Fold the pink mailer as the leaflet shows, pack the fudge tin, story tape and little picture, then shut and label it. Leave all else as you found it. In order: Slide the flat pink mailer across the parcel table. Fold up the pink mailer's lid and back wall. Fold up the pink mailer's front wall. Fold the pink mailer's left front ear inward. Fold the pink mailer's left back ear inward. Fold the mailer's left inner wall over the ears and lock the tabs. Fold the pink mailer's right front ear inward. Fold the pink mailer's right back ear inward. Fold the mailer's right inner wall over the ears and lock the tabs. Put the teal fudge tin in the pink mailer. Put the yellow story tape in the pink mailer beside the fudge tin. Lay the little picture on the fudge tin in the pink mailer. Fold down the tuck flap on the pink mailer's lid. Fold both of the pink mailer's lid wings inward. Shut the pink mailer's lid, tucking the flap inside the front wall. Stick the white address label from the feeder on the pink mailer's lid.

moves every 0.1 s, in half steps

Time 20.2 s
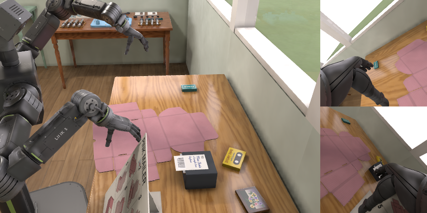C532 R470646433500600500591500541081t513490603i518589604m503590605r489590602l476588586e397635380 L474617558500600500409500459081t513510603i518411604m503410605r489410602l476412586e385573586

R497498501 L497498501
R497494501 L497494501
R497482501e502484501 L497482501e503484499
R497464501e500466500 L497466501e502466501
R497446501e500448500 L497448501e500448500
R497434501e504440500 L495434502e501442498
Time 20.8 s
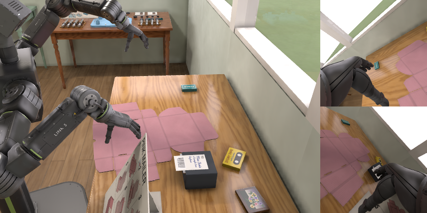C532 R470642433500600500591500541081t513490603i518589604m503590605r489590602l476588586e398631380 L474612558500600500409500460081t513510603i518411604m503410605r489410602l476412586e385569586

R497430501e506438501 L495430502e501442498
R497434501e504440500 L497434501e501444498
R497440501e502442501 L497440501e501446498
R497444501e500446500 L497446501e501448498
R497448501e500448500 L497448501e501448498
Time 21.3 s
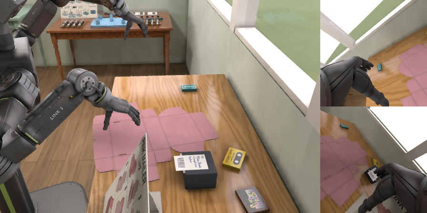C532 R470628433500600500591500541081t513490603i518589604m503590605r489590602l476588586e398618380 L474599558499600500409500460081t513510603i518411604m503410605r489410602l476412586e385557585

R497450501e500448500 L497450501e503448499
R497458501e494448499 L497458501e504448502
R497472501 L497472501
hold
hold
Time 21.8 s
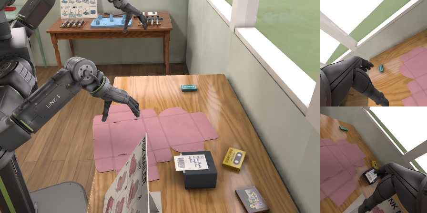C532 R470621433500600500591500541081t513490603i518589604m503590605r489590602l476588586e397610380 L474591558500600500409500459081t513510603i518411604m503410605r489410602l476412586e385548586

hold
B500501497
B501505487
L495498502 B502512471
B504519455
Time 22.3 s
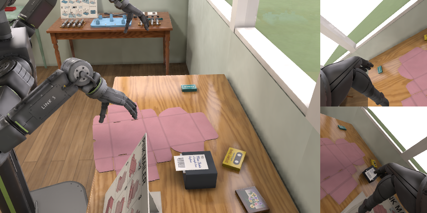C532 R467621430500600500593500537081t513490603i518589604m503590605r489590602l476588586e392610380 L476591555499600501407500463081t513510603i518411604m503410605r489410602l476412586e388548586

B505524442
B506527434
B507528430
B507528432
B506525439
